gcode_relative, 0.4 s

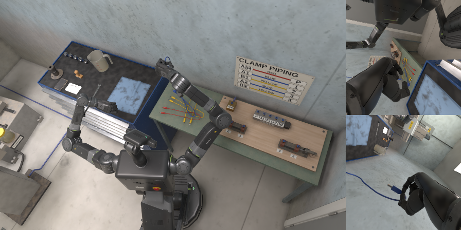R 509 -132 564, 98 1 -21, -1 100 0, 0, tips 18 38 107, 20 52 109, 7 44 63, -10 43 56, -22 41 51. L 423 266 217, 51 -35 -79, 57 82 0, 11, tips 17 -28 107, 18 -66 107, 6 -44 75, -10 -40 66, -21 -39 60. Base. Camera -347 -411 1594, 45 18 -87, 7 -98 -16

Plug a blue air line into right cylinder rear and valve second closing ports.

T1 G91 G1 X-0.3 Y0.5 Z54.4 A0.0 B-5.1 C-0.2 S0.1
T1 M100 (thumb) -1.3 -6.9 4.0
T1 M100 (index) -1.7 5.9 4.9
T1 M100 (middle) 0.0 -0.3 1.8
T1 M100 (ring) 0.1 0.0 1.1
T2 G91 G1 X0.0 Y0.3 Z-0.1 A0.0 B0.0 C0.0 S11.8
